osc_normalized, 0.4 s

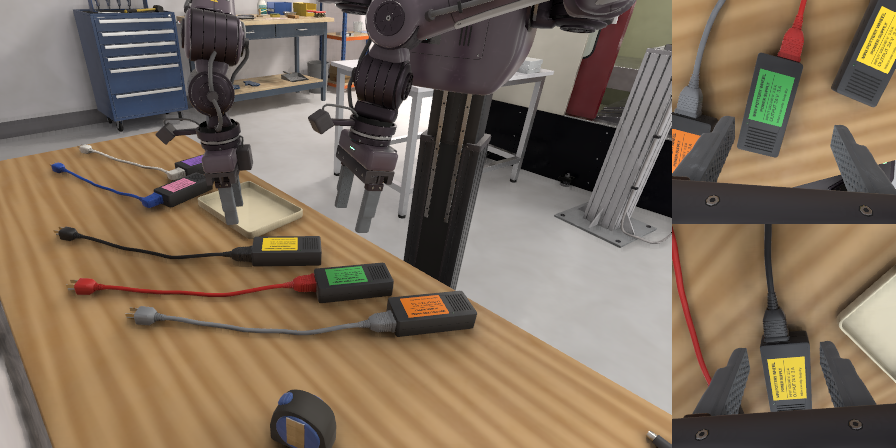R 520 -217 108, -5 7 -100, -82 -57 0, 56. L 474 -3 146, 14 -10 -99, -62 -79 0, 76. Base. Camera 1008 268 472, -75 -42 -50, -51 86 4

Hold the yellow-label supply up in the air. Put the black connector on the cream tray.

[0.000, 0.000, 0.000, 0.000, 0.000, 0.000, -0.01, -0.174, -0.419, -0.181, -0.073, -0.070, -0.350, -0.38, 0.000, 0.000, 0.000]
